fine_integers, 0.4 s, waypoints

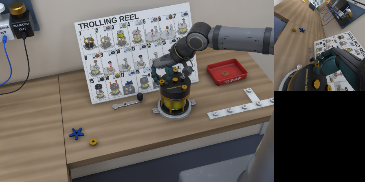R 491 134 962, 0 -2 -100, 58 82 -1, 9, tips 12 28 104, 21 51 105, 5 48 104. Base. Camera -220 350 1658, 70 -13 -70, -23 -97 -6
49141,13438,96235,9533,29899,-237,914,1236,2788,10398,2109,5139,10511,496,4785,10423,0,0,0

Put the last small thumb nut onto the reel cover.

49016,13557,96094,22158,22280,-51,0,1366,4230,9916,1816,4167,10218,497,4413,10332,6,-12,0
